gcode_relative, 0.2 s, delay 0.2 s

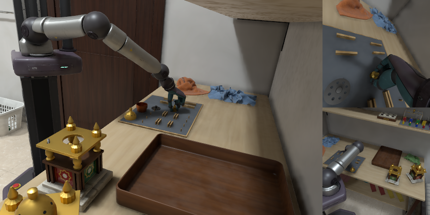R 361 586 25, 0 0 -100, 0 100 0, 11, tips 15 29 125, 15 65 126, 6 44 74, -10 40 66, -21 39 59. Camera 1263 -113 472, -77 52 -37, 53 84 8

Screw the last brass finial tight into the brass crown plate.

G91 G1 X0.0 Y0.0 Z0.0 A0.0 B0.0 C0.0 S0.0
M100 (thumb) 0.1 6.7 -1.5
M100 (index) 1.1 -5.6 -1.6
M100 (middle) 0.0 0.0 -2.0
M100 (ring) 0.0 0.0 -2.0
M100 (little) 0.7 -0.7 -2.9
